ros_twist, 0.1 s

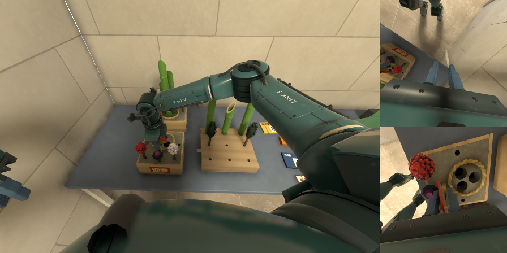R 487 -40 157, 0 1 -100, 92 -40 -1, 21. L 320 259 345, 0 0 -100, 1 100 0, 24. Base. Head -22 46. Camera 104 -30 637, 64 -26 -72, -38 -93 0

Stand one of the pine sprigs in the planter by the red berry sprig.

right_twist: {linear: {x: 0.000, y: 0.000, z: 0.000}, angular: {x: 0.00, y: 0.00, z: 0.00}}
right_gripper: {position: 0.021}
left_twist: {linear: {x: 0.000, y: 0.000, z: 0.000}, angular: {x: 0.00, y: 0.00, z: 0.00}}
left_gripper: {position: 0.024}
cmd_vel: {linear: {x: 0.000, y: 0.000}, angular: {z: 0.00}}
head: {pan: 0.00, tilt: 0.00}
